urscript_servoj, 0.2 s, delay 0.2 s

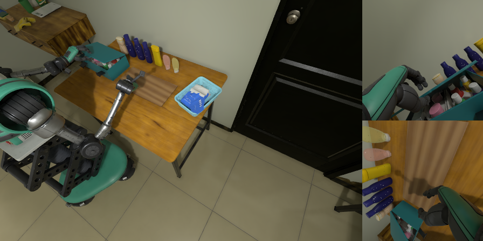R joints 11 19 22 120 61 -88 115, 512 -255 855, 54 84 -7, 20 -21 -96, 43, tips 18 50 120, 21 107 124, 4 110 125, -10 40 66, -22 39 59. L joints 37 46 -54 129 -32 -60 75, 550 95 870, 74 -7 -67, -66 7 -74, 19, tips 15 -30 125, 24 -64 125, 7 -64 125, -10 -40 66, -21 -39 60. Torso joints 172. Base. Camera 47 -903 1528, 43 30 -86, 47 -88 -7
servoj([0.1854, 0.3254, 0.3872, 2.0915, 1.0647, -1.5420, 2.0137]) # right
rq_move(140) # right
set_thumb([0.018, 0.050, 0.120]) # right
set_index([0.021, 0.107, 0.124]) # right
set_middle([0.004, 0.110, 0.125]) # right
set_ring([-0.010, 0.040, 0.066]) # right
set_little([-0.022, 0.039, 0.059]) # right
servoj([0.6396, 0.8096, -0.9434, 2.2514, -0.5572, -1.0546, 1.3164]) # left
rq_move(204) # left
set_thumb([0.015, -0.030, 0.125]) # left
set_index([0.024, -0.064, 0.125]) # left
set_middle([0.007, -0.064, 0.125]) # left
set_ring([-0.010, -0.040, 0.066]) # left
set_little([-0.021, -0.039, 0.060]) # left
set_torso([0.172])
set_base([0.000, 0.000, 0.0000])

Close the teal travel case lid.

set_index([0.021, 0.109, 0.124]) # right
set_little([-0.021, 0.039, 0.059]) # right
servoj([0.6040, 0.8133, -0.9520, 2.2419, -0.6311, -1.0373, 1.3599]) # left
rq_move(207) # left
set_thumb([0.015, -0.031, 0.124]) # left
set_base([0.000, 0.000, 0.0001])
